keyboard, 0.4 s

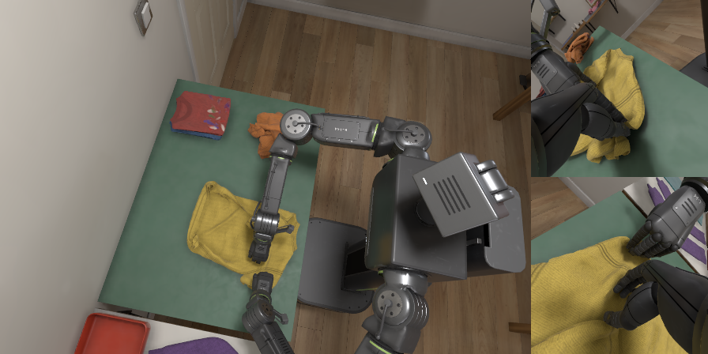R 70 1127 164, 5 97 25, -19 26 -95, 30, tips 13 17 105, 18 60 106, 3 61 105, -11 61 103, -23 63 91. L 77 1130 49, 1 100 0, -19 0 -98, 0, tips 10 -32 106, 14 -44 106, 4 -44 106, -10 -38 102, -23 -40 92. Base. Camera 1155, 6 93 36, 100 -7 0

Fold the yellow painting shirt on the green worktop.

R> a2 r28 w5 k4 e1 j1
